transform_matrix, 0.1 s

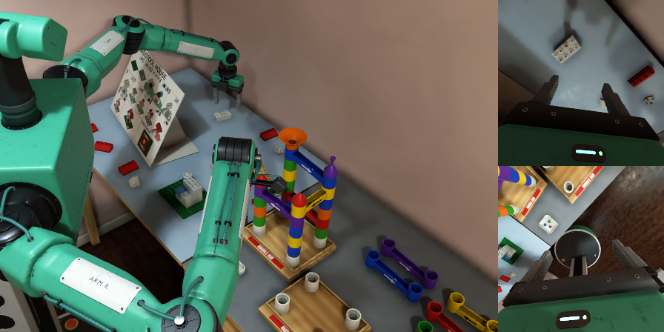R 484 -129 368, 0 0 -100, 0 -100 0, 110. L 510 753 105, 0 -1 -100, 89 -46 0, 79. Base. Camera 436 -921 1234, 7 75 -65, 100 -8 2
right matrix: 1.000 -0.001 -0.002 0.484 -0.001 -1.000 -0.002 -0.129 -0.002 0.002 -1.000 0.368; gripper: 0.110
left matrix: 0.460 0.888 0.001 0.510 0.888 -0.460 -0.009 0.753 -0.008 0.005 -1.000 0.105; gripper: 0.079
base: 0.000 0.000 0.000

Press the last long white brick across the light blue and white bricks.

right matrix: 1.000 -0.001 -0.004 0.484 -0.001 -1.000 -0.001 -0.129 -0.004 0.001 -1.000 0.368
left matrix: 0.197 0.980 0.004 0.503 0.980 -0.197 -0.002 0.777 -0.001 0.004 -1.000 0.092
